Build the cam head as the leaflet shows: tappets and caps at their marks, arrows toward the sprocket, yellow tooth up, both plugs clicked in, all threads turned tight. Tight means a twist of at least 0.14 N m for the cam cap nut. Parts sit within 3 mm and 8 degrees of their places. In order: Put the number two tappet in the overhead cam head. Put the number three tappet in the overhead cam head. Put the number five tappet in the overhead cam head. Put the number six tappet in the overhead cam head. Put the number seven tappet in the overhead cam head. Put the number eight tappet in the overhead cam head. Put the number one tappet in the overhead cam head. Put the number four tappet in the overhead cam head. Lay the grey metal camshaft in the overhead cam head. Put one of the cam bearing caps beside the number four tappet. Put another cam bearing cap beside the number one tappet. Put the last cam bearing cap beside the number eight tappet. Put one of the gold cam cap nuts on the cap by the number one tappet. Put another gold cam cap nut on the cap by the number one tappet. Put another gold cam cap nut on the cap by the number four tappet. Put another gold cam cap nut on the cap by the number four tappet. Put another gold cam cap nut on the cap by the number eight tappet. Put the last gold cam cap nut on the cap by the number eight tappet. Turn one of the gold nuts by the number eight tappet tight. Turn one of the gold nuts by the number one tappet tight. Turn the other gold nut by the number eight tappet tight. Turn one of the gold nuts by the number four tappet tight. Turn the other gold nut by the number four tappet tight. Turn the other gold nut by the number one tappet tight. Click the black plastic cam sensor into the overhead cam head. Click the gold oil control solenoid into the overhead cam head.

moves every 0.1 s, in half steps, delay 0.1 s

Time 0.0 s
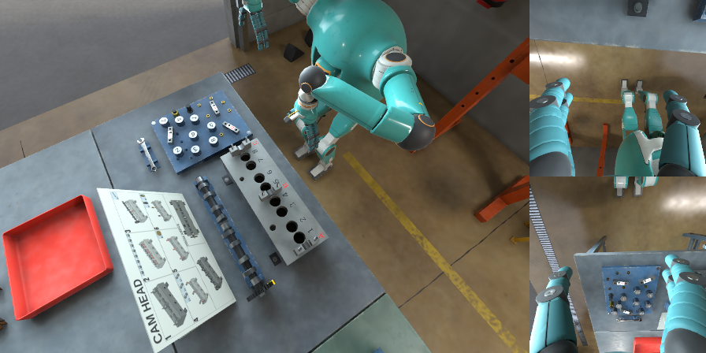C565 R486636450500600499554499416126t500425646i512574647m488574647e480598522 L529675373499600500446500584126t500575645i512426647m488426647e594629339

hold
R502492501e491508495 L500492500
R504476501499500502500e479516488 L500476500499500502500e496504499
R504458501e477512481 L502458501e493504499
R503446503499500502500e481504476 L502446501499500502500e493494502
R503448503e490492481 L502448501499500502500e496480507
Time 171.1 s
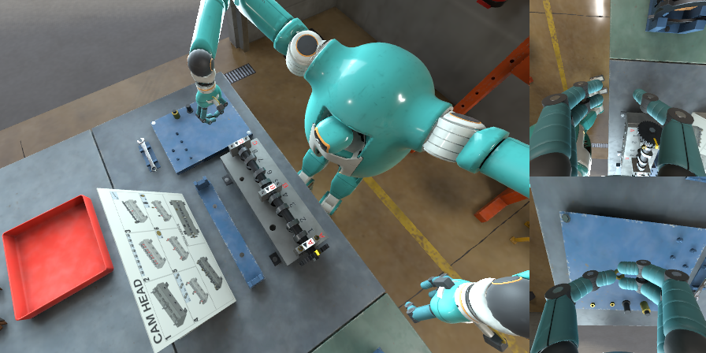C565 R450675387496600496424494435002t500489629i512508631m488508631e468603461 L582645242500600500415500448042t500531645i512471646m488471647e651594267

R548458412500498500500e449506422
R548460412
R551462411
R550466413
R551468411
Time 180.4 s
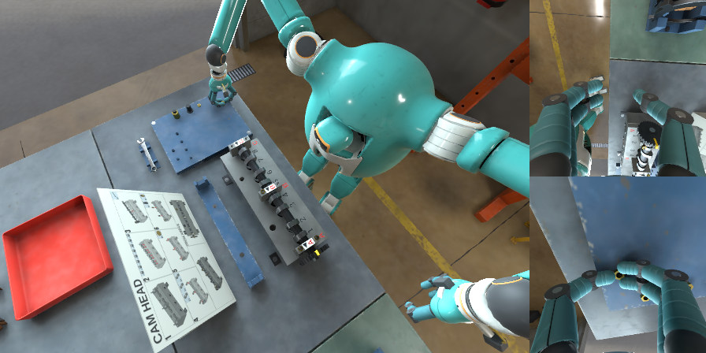C565 R450702431495600497410494457003t500488629i512507631m488509631e491598478 L582645242500600500415500448042t500531645i512471646m488471647e651594267

Rt500507497i500497497m500495497
Rt500506497
Ri500495497m500494497
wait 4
R500500500
R500492500
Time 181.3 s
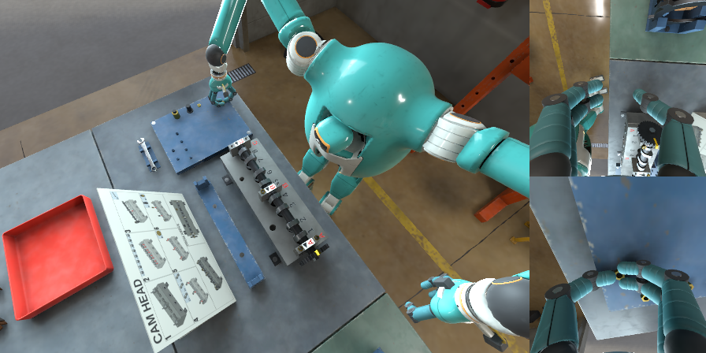C565 R450702431495600497410494457002t500489629i512508631m488509631e491598478 L582645242500600500415500448042t500531645i512471646m488471647e651594267

R500480500
R502466495500498500500
R506454487500496500500
R514440469500496500500e524500511
R524430452500496500500e516504509
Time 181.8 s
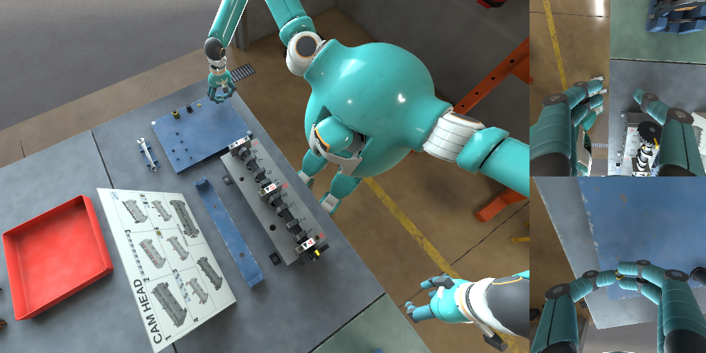C565 R451694429494600497411493456002t500489629i512508631m488509631e495597480 L582645242500600500415500448042t500531645i512471646m488471647e651594267

R533432436500494500500e499504502
R536438426501494498500e478506495
R538446421501494498500
R537454422498494499500
R527470444498496499500e464496477
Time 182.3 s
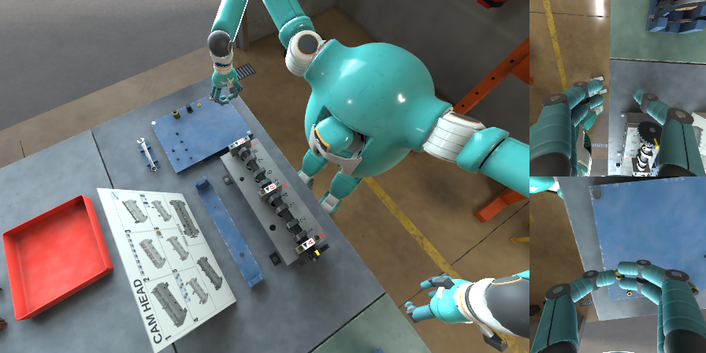C565 R461676410494600497413493451002t500489629i512508631m488509631e493598479 L582645242500600500415500448042t500531645i512471646m488471647e651594267

R514484469501498498500e477486479
R508492482e492468479
R507492484e503450473
R510492483500498500500e505446469
R511492481e502456472
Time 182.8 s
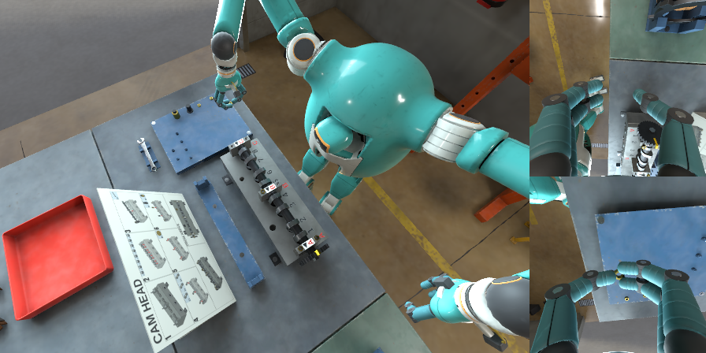C565 R465672402495600497414494450002t500489629i512508631m488509631e488592473 L582645242500600500415500448042t500531645i512471646m488471647e651595267

R509492480e500468476
R506492481498498499500e497480481
R508492482e496488485
R516484464e476500480
R533476436500496500500e431540473
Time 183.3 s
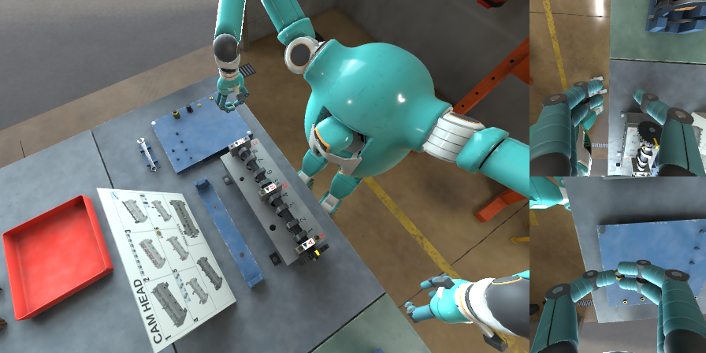C565 R468670396495600496415494448002t500489629i512508631m488509631e487584466 L582645242500600500415500448042t500531645i512471646m488471647e651594267

R537474429500494500500e398588467
R527482440500494500500
R520486452
R520484456e414614433
R527482446500496500500e426592401
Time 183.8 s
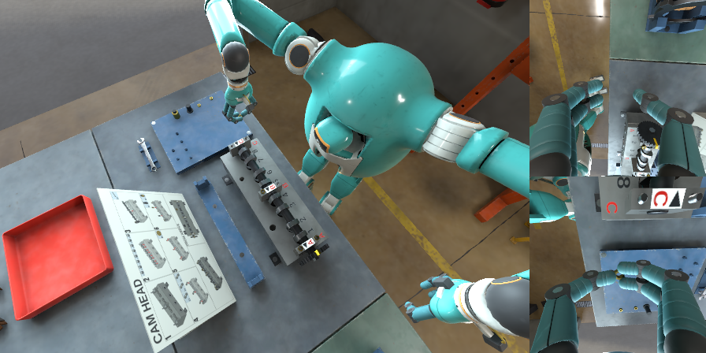C565 R476664380496600496416494445002t500489629i512508630m488509631e463608456 L582645242500600500415500448042t500531645i512471646m488471647e651594267

R538480425500494500500e432570364
R543476410500494500500e448532347
R546480407500494500500e470490357
R548482408500494500500e488464372
R548482408500494500500e501458380
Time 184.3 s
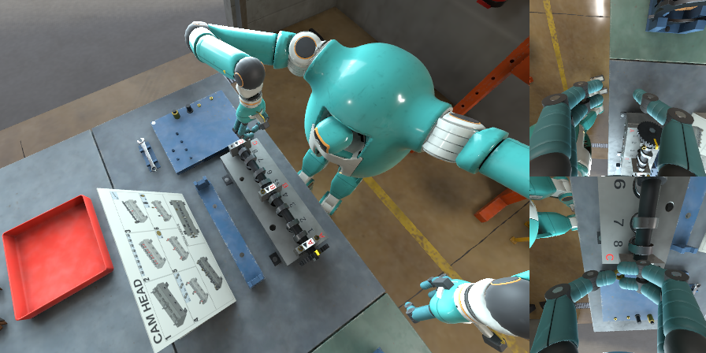C565 R487658358496600496419494441002t500489629i512508630m488509631e447622422 L582645242500600500415500448042t500531645i512471646m488471647e651595267

R546484407500494500500e510464386
R545488406498494499500e517468394
R545496406498494499500e526472400
R546500407497494501500e531484402
R542508416497494501500e532498414
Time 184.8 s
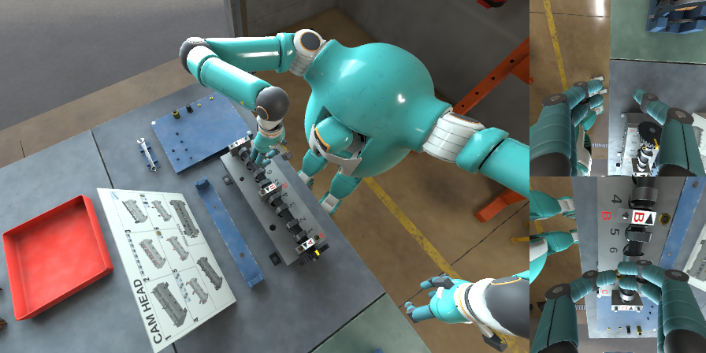C565 R500655332496600497423495437002t500489629i512508630m488509631e451612390 L582645242500600500415500448042t500531645i512471646m488471647e651595267

R534524434498494499500
R522528455
R510526478498498499500
R502516495
hold
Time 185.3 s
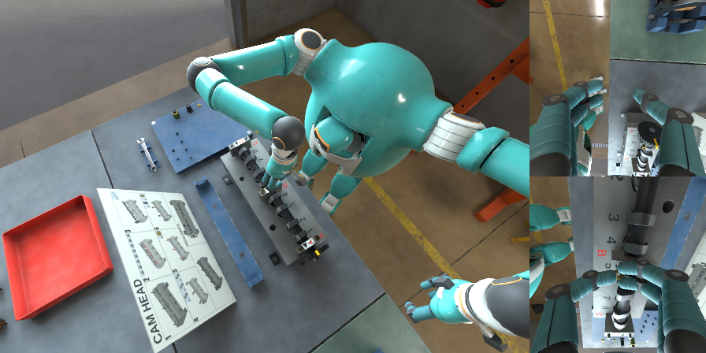C565 R507661319496600496425494434002t500489629i512508630m488509631e457614374 L582645242500600500415500448042t500531645i512471646m488471647e651594267

hold
R500502500
hold
R500504500
R500510500
